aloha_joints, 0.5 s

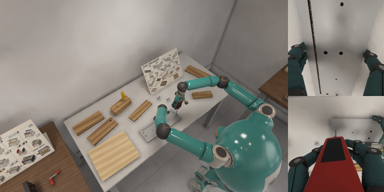R joints 116 25 -76 67 96 -91 -25, 530 59 174, 1 -1 -100, -4 100 -1, 35, tips 0 -27 144, 12 24 145, -12 26 146. L joints 112 57 -112 88 105 -58 46, 542 219 19, -1 0 -100, -100 2 1, 119, tips 0 68 146, 12 -68 147, -12 -68 147. Torso joints 429. Base. Camera 28 759 1403, 48 -35 -80, -61 -80 -2
[1.961, 0.998, -1.961, 1.531, 1.838, -1.009, 0.799, 0.94, 0.000, 0.068, 0.146, 0.012, -0.068, 0.147, -0.012, -0.068, 0.147, 2.025, 0.428, -1.332, 1.174, 1.681, -1.593, -0.429, 0.28, 0.000, -0.027, 0.144, 0.012, 0.024, 0.145, -0.012, 0.026, 0.146, 0.429, 0.000, 0.000, 0.000]

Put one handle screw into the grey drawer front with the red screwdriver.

[1.968, 1.002, -1.962, 1.542, 1.834, -1.007, 0.814, 0.83, 0.000, 0.013, 0.144, 0.012, -0.022, 0.148, -0.012, -0.022, 0.148, 2.036, 0.439, -1.318, 1.181, 1.686, -1.607, -0.402, 0.16, 0.000, 0.017, 0.119, 0.012, -0.009, 0.131, -0.012, -0.010, 0.131, 0.429, 0.000, 0.000, 0.000]
